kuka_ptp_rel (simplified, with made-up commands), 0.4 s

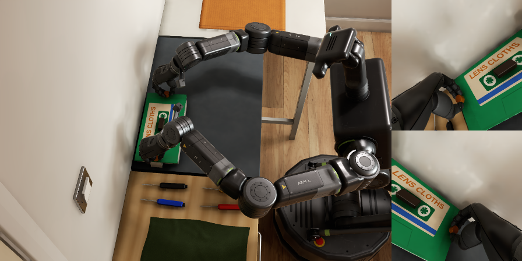R joints 104 17 -67 63 53 -84 40, 733 -108 59, -6 -3 -100, 100 0 -6, 12, tips 14 31 124, 24 58 125, 6 59 125, -10 43 56, -22 41 51. L joints 115 28 -88 68 71 -72 43, 731 166 59, -5 0 -100, -100 0 5, 12, tips 14 -32 124, 24 -60 125, 7 -59 126, -11 -43 56, -22 -42 51. Torso joints 103. Base. Camera 463 919 1399, 9 -54 -84, -99 -11 -4

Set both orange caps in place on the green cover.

R: PTP_REL {A1 0.10, A2 -0.05, A3 0.03, A4 -0.09, A5 0.03, A6 -0.06, A7 -0.06}
R: GRIP(13.1)
R: SET_thumb({thumb_x -1.9, thumb_y -11.9, thumb_z 3.0})
R: SET_index({index_x 1.7, index_y 8.2, index_z 2.6})
R: SET_middle({middle_x -0.7, middle_y 3.9, middle_z 0.9})
L: PTP_REL {A1 0.09, A2 -0.13, A3 0.00, A4 -0.07, A5 -0.15, A6 -0.23, A7 0.52}
L: GRIP(13.1)
L: SET_thumb({thumb_x -1.4, thumb_y 11.9, thumb_z 3.0})
L: SET_index({index_x 1.2, index_y -6.8, index_z 1.9})
L: SET_middle({middle_x 0.3, middle_y -5.5, middle_z 1.6})
